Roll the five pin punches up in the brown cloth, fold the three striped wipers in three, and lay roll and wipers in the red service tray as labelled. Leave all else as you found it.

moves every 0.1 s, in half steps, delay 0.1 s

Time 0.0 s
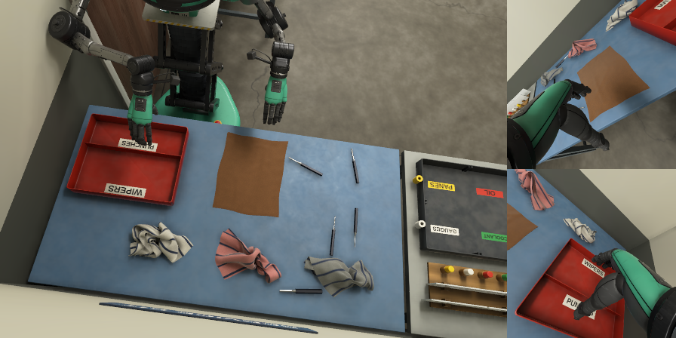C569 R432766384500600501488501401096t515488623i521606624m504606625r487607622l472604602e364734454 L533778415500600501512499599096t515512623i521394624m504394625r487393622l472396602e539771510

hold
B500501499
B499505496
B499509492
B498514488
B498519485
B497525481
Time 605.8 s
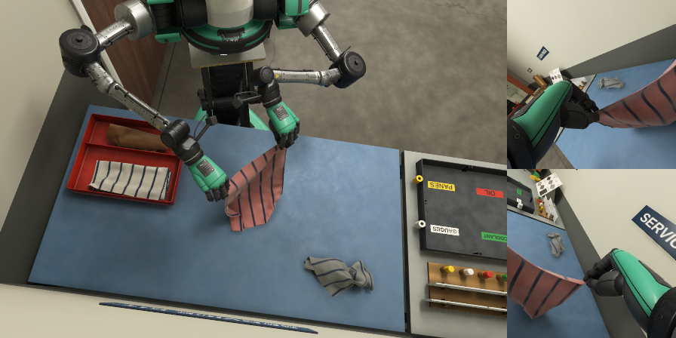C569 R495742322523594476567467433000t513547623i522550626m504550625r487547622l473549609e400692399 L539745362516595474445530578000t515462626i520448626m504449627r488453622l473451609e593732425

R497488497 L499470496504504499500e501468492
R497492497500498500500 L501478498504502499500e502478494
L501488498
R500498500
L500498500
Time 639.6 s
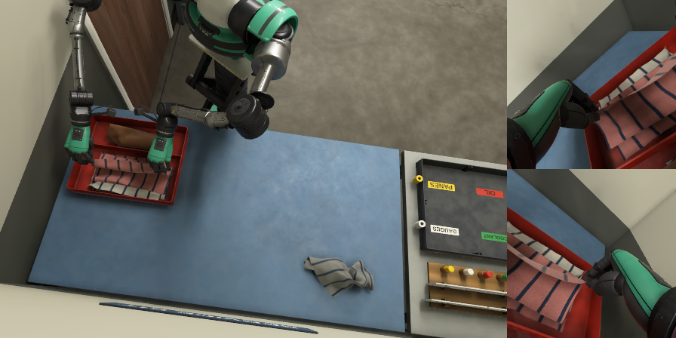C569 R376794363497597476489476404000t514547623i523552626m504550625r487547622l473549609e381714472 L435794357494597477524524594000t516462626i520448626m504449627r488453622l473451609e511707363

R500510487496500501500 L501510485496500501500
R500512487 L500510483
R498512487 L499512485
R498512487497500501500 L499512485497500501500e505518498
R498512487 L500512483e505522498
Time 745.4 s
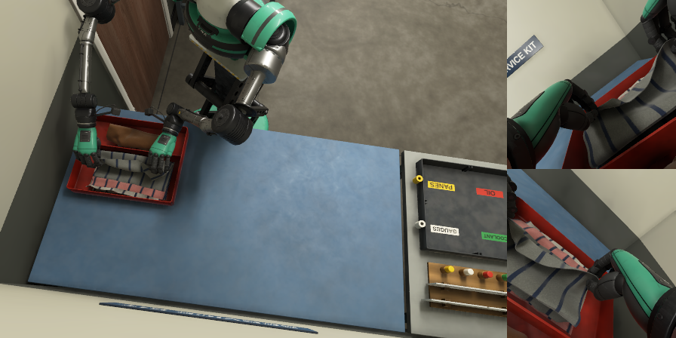C569 R380800364501595470503470405000t514545621i521554625m504556624r488551622l472553609e383733480 L431801359480577440525564573000t516455622i520444625m504443625r487448622l472446609e501726367

R498510487496500501500 L500510489e511516500
R498508487494502500500 L500510487
R498510489494502500500 L500512489
R499508491 L498508493
R498504495497500501500 L499504497
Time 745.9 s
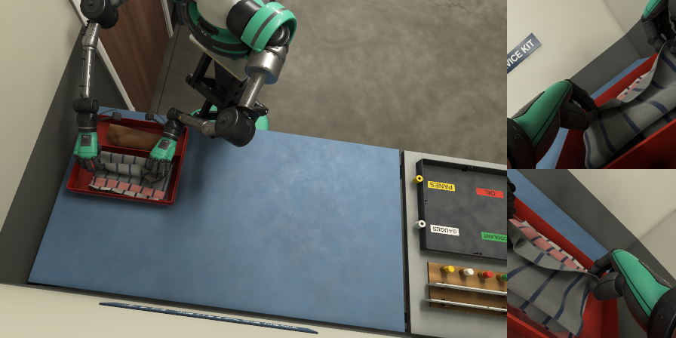C569 R380802360501594466502466406000t514545621i521554625m504556624r488551622l472553609e384735478 L431804356480577440525564573000t516455622i520444625m504443625r487448622l472446609e502729367

L501502498
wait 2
L500498500
hold
R501500498503500499500 L500500500
R501500498506498500500 L500502500500498500500
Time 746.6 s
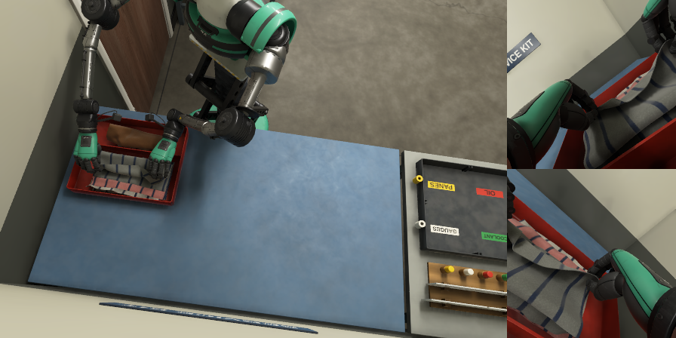C569 R380802360500594466502466406000t514545621i521554625m504556624r488551622l472553609e385736477 L431804356480577440525564573000t516455622i520444625m504443625r487448622l472446609e502729367

R500502494511498500500 L501504498503498499500
R498504493513500500500 L499506496504500499500
R499504491515500499500 L499506496505500498500
R498502493517500500500 L501506496505500498500
R498502493517500500500 L501506498505500498500
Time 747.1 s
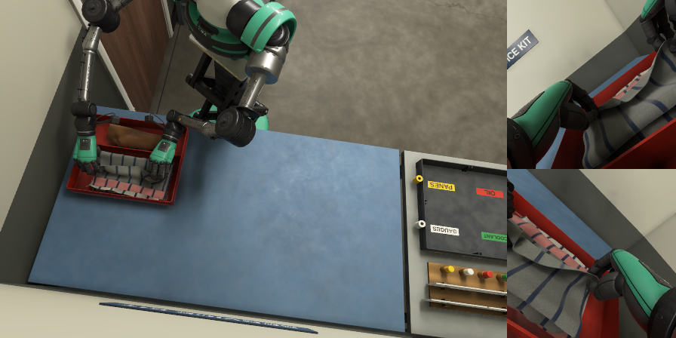C569 R380804359501597476503476403000t514545621i521554625m504556624r488551622l472553609e388735471 L431806355481579442525561575000t516455622i520443625m504443625r487448622l472446609e503729367

R498502493516500502500 L501504498504500499500
R500502494516500502500 L500504500507500498500
R500504494517500500500 L500504500507500498500
R500504494517500500500 L501504498507500498500
R498502493516500502500 L501504498508500496500
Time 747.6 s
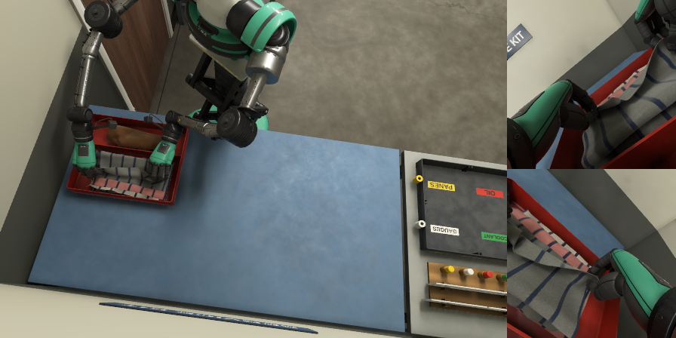C569 R380805358501600491503491400000t514545621i521554625m504556624r488551622l472553609e392733463 L431807355482582446526557578000t516455622i520443625m504443625r487448622l472446609e504729366

R498502493516500502500 L500504500508500496500
R500502494517500500500 L500504500507500498500
R500500494517500500500 L502504501507500498500
R499500496515500501500 L502502501507500498500
R501500498510500501500 L500500500505500498500i500516494
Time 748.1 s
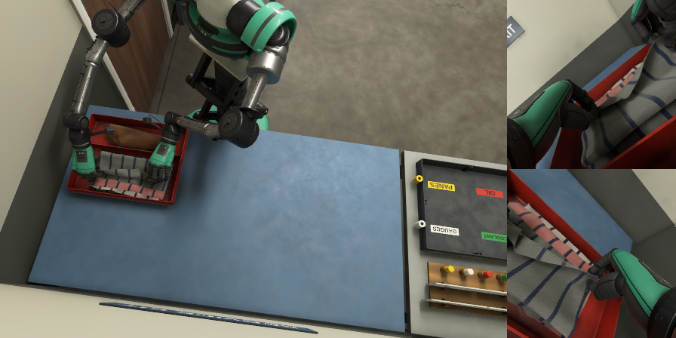C569 R379805357501600505503505400000t514545621i521554625m504556624r488551622l472553609e399732455 L431809355484586451527551582000t516455622i520443625m504443625r487448622l472446609e505729366

R501500498508500501500 L500500500
R500500500 Lt503477489r500501500
L500500500502500501500m500508497l501501500
Lt503477488
Lt503477488i500517493r500501500
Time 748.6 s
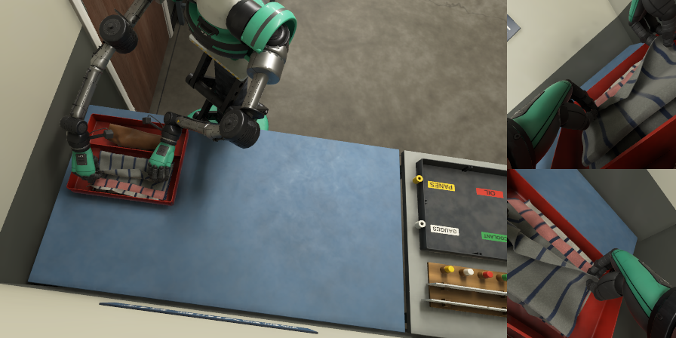C569 R379806356500599511503511401000t514545621i521554625m504556624r488551622l472553609e406731450 L431809355485587454527549583000t516455622i520443625m504443625r487448622l472446609e506728365

Lt503476488m501509496l500501500
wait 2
L501498498t503477488
L501498496t502484492i501513495m501506497r500498500l500498500
L499496496t500500499i501503498m500500499r500493500l500495500
L499496496t499508502i501499500m500499500r500493500l501495500
L498496495t498515502i501493500m500493500r500490500l499490500
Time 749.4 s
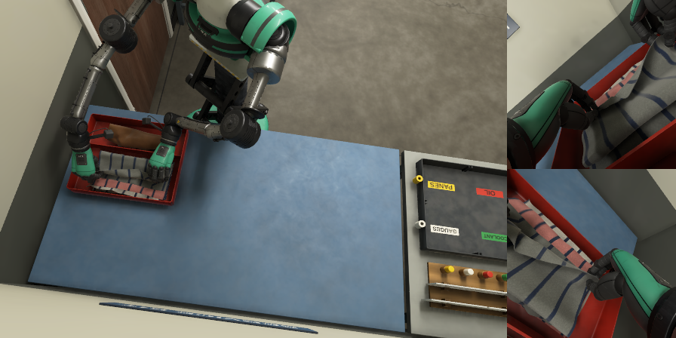C569 R379806356500599511503511401000t514545621i521554625m504556624r488551622l472553609e405731450 L431809355485587454527548583000t517456622i520443625m504443625r487447622l473445609e506728365

L499498496t498516502i501493500l500491500
L499498497t499508500i500495500r500495500
Li500499500m500499500
Lt501498500
hold
